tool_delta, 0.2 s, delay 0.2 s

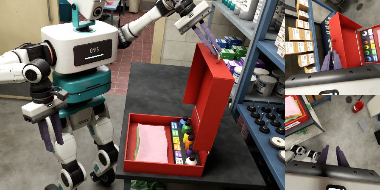R -243 604 654, 14 98 -10, -57 0 -82, 32. L 293 310 876, 67 67 -32, -71 71 2, 10. Base. Camera 780, 4 51 86, 100 -9 0

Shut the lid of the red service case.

R499500499500500500500 L510538466497501498490 B500500500
